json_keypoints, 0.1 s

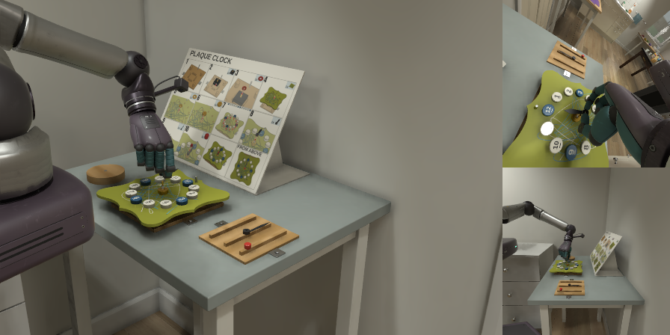R 462 112 73, 1 0 -100, -43 -91 0, 2, tips 18 34 106, 20 57 108, 6 45 63, -10 42 56, -22 42 51. Base. Camera -263 -646 507, 75 55 -37, 59 -81 2
{"arm": {"points": [461.1, 112.8, 192.9, 466.4, 122.5, 72.9, 457.0, 102.5, 72.9], "thumb": [18.0, 34.0, 106.2], "index": [19.8, 57.1, 108.4], "middle": [6.4, 45.0, 62.8], "ring": [-10.0, 42.4, 56.1], "little": [-21.8, 41.9, 51.3]}, "base": [0.0, 0.0, 0.000]}

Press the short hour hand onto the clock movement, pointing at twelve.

{"arm": {"points": [460.8, 113.1, 191.7, 466.8, 122.0, 71.8, 457.8, 103.7, 71.7], "thumb": [18.7, 42.8, 101.8], "index": [20.6, 47.5, 102.8], "middle": [6.5, 45.0, 62.7], "ring": [-10.4, 41.9, 56.6], "little": [-21.1, 41.0, 51.9]}, "base": [0.0, -0.2, 0.000]}
